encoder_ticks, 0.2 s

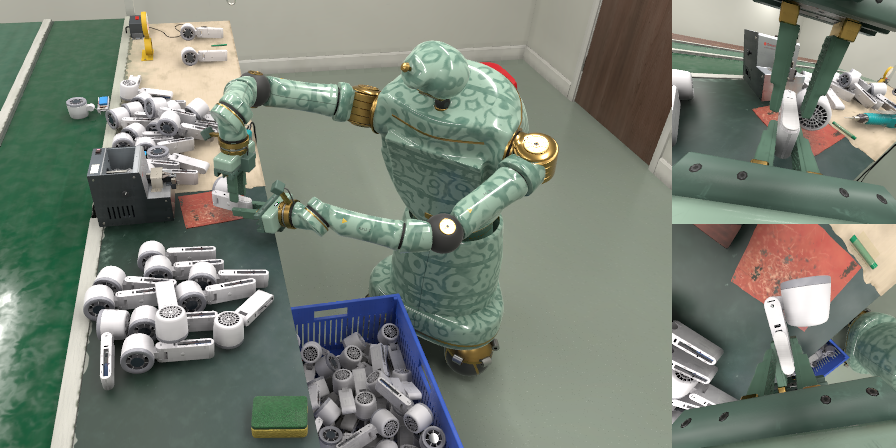R joints 136 48 -92 84 147 -129 -18, 648 -313 845, 1 0 -100, -98 -18 -1, 23. L joints 97 -13 -70 58 104 -28 149, 647 -308 802, 17 -97 -19, -99 -17 0, 19. Torso joints 39. Camera 1566 538 1685, -68 -42 -60, -55 84 3
3600,2599,1004,3001,3720,583,1848,23,3154,1896,1249,2704,3235,1725,3743,19,39

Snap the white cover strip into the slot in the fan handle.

3608,2598,1001,2998,3729,576,1851,31,3153,1897,1249,2706,3235,1726,3743,0,39
